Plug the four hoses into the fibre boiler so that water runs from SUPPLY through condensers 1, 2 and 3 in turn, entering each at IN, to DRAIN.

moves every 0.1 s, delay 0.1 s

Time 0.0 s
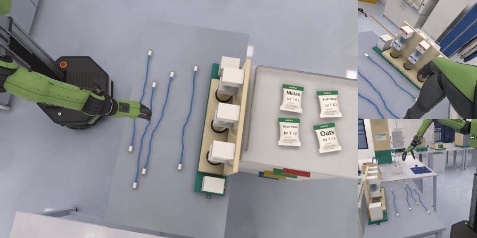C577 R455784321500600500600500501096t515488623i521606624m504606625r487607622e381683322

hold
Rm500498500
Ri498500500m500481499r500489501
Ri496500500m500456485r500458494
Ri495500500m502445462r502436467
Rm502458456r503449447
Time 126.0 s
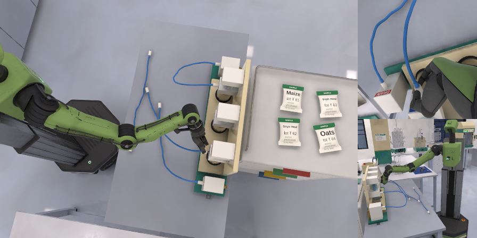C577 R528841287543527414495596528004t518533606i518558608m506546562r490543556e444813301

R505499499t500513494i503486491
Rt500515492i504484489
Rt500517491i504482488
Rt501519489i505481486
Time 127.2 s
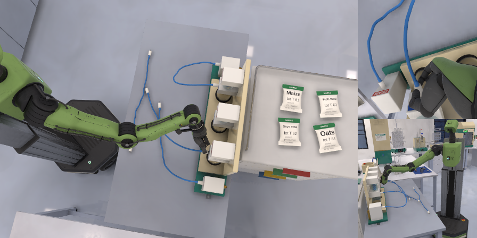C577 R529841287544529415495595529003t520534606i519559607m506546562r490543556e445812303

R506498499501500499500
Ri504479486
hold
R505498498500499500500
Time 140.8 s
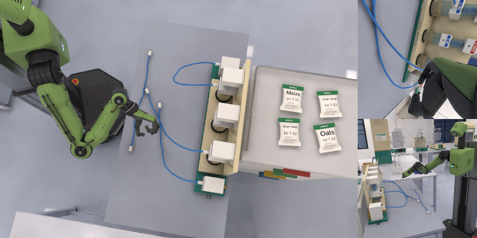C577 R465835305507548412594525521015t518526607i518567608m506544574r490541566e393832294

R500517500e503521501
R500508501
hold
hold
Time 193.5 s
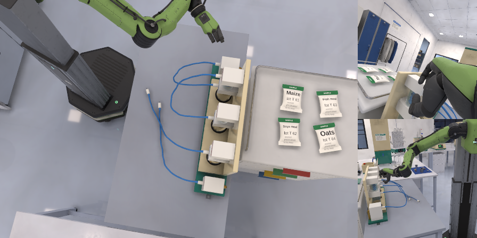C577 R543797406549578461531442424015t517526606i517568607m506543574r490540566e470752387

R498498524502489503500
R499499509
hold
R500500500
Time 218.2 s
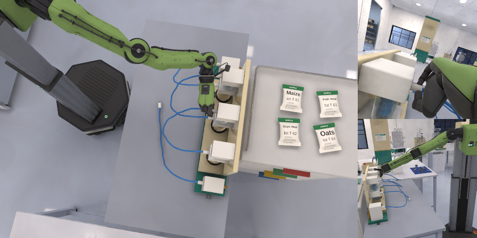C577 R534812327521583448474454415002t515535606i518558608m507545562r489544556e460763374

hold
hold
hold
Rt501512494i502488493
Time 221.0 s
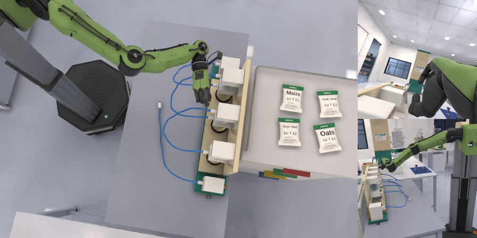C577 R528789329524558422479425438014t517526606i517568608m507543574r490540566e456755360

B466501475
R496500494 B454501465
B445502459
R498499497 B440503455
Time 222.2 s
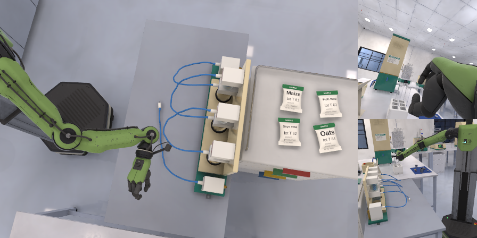C577 R465789242503558419463425445014t517526606i517568608m507543574r490540566e405755292

B524500501
B535500500
B546500500
B554500501
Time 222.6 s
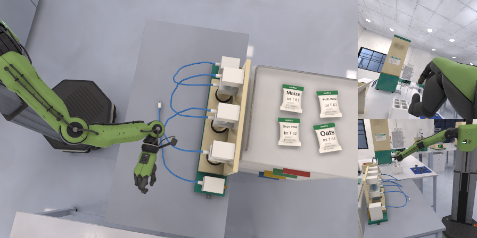C577 R473789249503558419463425445014t517526606i517568608m507543574r490540566e412755298

B560500501
B564500501
B566500500
B566500500
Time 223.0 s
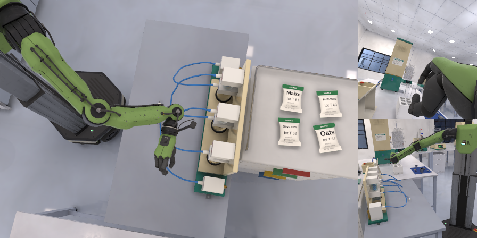C577 R492789267503558419464425445014t517526606i517568608m507543574r490540566e431755315

B563500500
B559500500
B552500500
B544500500
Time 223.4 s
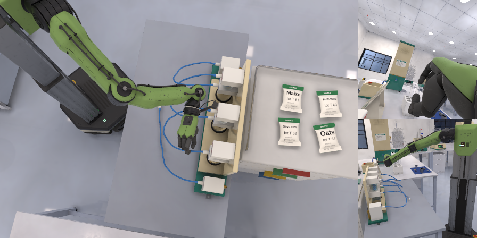C577 R512789285503558419464425445014t517526606i517568608m507543574r490540566e451755334

B534500500
B522500500
B510500500
hold
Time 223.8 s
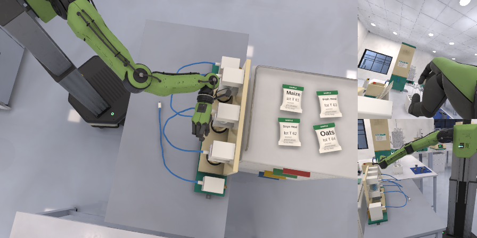C577 R524789296502558418464424445014t517526606i517568608m507543574r490540566e462755344

hold
hold
hold
hold
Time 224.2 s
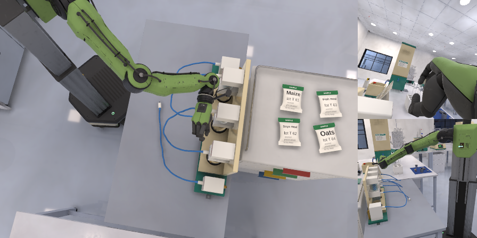C577 R523789295503558419463425445014t517526606i517568608m507543574r490540566e463755344

hold
hold
R495507479498498500500
R492514459496496501500
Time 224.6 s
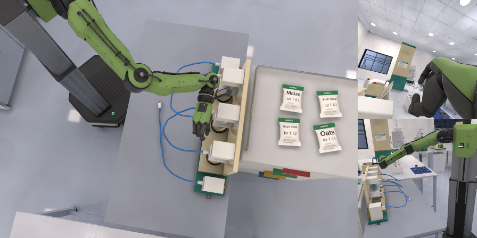C577 R524789295503558419464425445014t517526606i517568608m507543574r490540566e463755344

R489518450496494502500
R488518450497492502500
R487523454499489504500
R488527458503487506500
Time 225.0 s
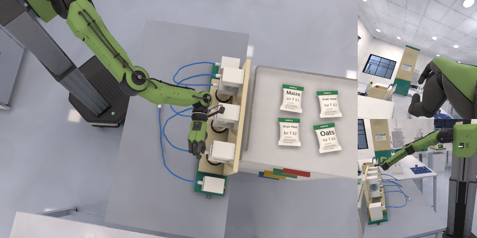C577 R520795276508554416470421447014t517526606i517568608m507543574r490540566e459756342

R489532465506486508500
R490534472508486509500
R490536479509486510500
R489535483510487510500
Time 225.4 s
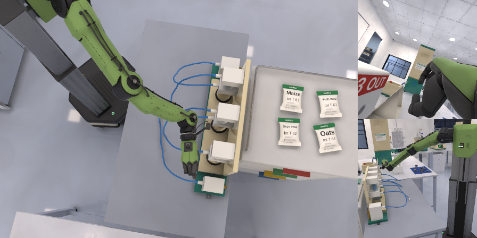C577 R515809261517561423490423437014t517526606i517568608m507543574r490540566e452759338

R488535488511488509500
R487534492511488509500
R486534496511488509500
R486533500511488509500
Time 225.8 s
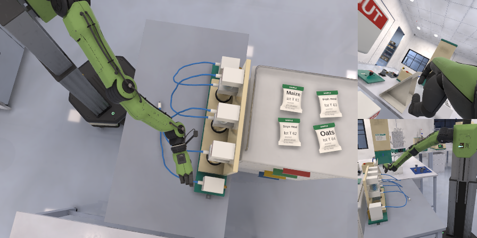C577 R510824256521574437513434426014t517526606i517568608m507543574r490540566e446761336

R486533504512488509500
R485532506512489509500
R484532509512489508500
R484531512513489508500
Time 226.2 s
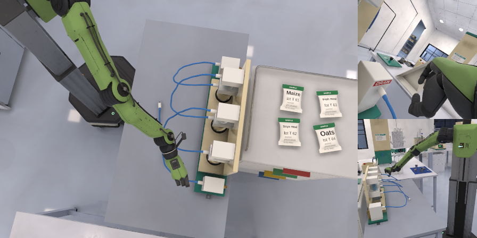C577 R504839258520587454534450420014t517526606i517568608m507543574r490540566e441763333

R484529515513488508500
R482528517513488508500
R482527519513489507500
R481526521513489506500
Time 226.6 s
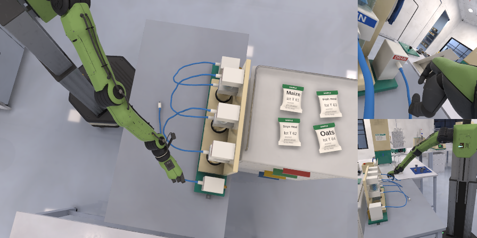C577 R497852265515596475553471420014t517526606i517568608m507543574r490540566e436764332

R482524523513488506500
R482522525513488506500
R482520528513488505500
R483518530513487504500
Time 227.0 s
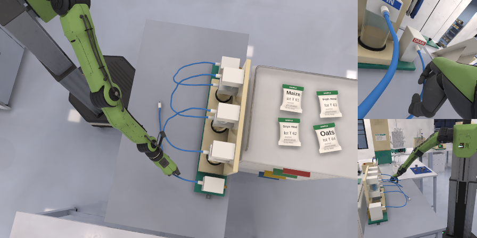C577 R489863275509599495568491427014t517526606i517568608m507543574r490540566e432766332

R483517531513487503500
R483515532513487502500
R484512533513487502500
R485510534513487501500
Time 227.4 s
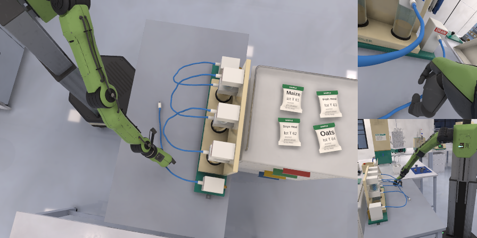C577 R482871289503599516581507441014t517526606i517568608m507543574r490540566e428769332

R486508536513487500500
R488507537513486499500
R491504538513486497500
R493503539513486496500
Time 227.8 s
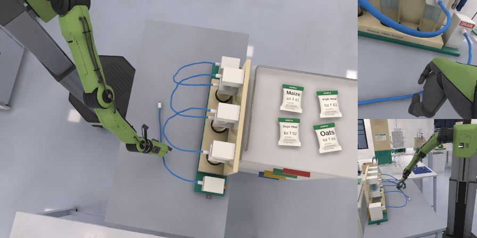C577 R476874305498594534591516461014t517526606i517568608m507543574r490540566e424771333

R496501539512486495500
R497500539511487494500
R499498538511487493500
R500496538511487492500
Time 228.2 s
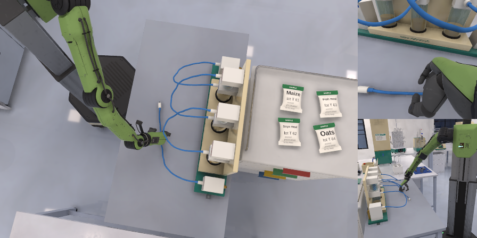C577 R474875322496587549598514483014t517526606i517568608m507543574r490540566e423775335

R500495537511488491500
R500494535510489491500
R500495521506493494500
R499498508
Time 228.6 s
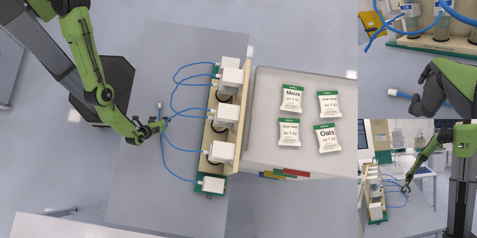C577 R474873338497579561600502502014t517526606i517568608m507543574r490540566e422779338

hold
R499500500500500500500
R500501501
R500507511499500500500
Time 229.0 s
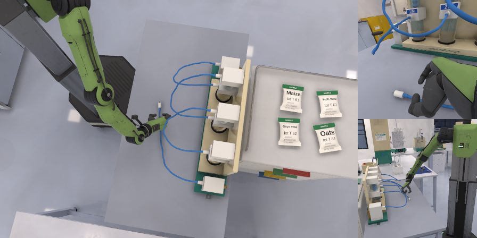C577 R474873340497578562600500505014t517526606i517568608m507543574r490540566e422780338

R500514521498500500500
R499515524497500500500
R499514522497500500500
R499513518496500500500
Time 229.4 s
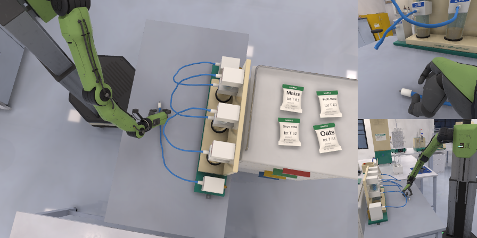C577 R474878349497580560600500505014t517526606i517568608m507543574r490540566e420781339

R500513514495500500500
R500511509494500500500
R500509505494500500500
R500505502496500500500
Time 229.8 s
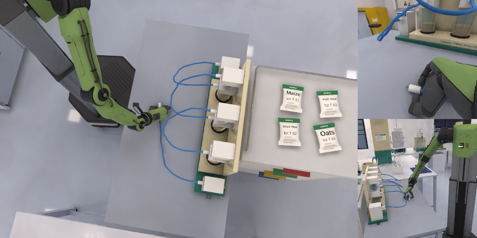C577 R474883354497584554600500504014t517526606i517568608m507543574r490540566e418782340

hold
R499501501m499500502
Rt500504500i500496500
Rt500505500i500495500
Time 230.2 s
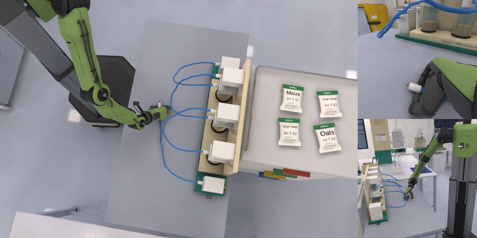C577 R474884354497586551600500505014t517526606i517568608m506543573r490540566e418782340

hold
Ri501495500
Ri501495500
Rt500501500
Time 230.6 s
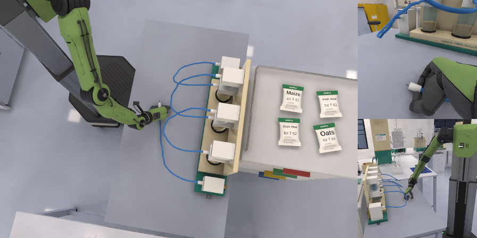C577 R474884354497586551600500505007t518531606i518562608m506543573r490540566e418782340

Rt500503500i500495500
Rt500499500i500499500m500501501
Rt500506497i501493496m500501500r500500499
Rt502514493i503486492m500500497r500500497
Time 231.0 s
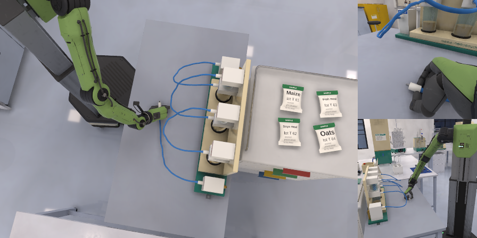C577 R474884354497586551600500505005t518531606i518560608m506543573r490540566e418782340

Rt502519490i503483489
Rm500500497r500500497
Ri503484490m500500497r500500497
Rt501513494i501487493m501500497
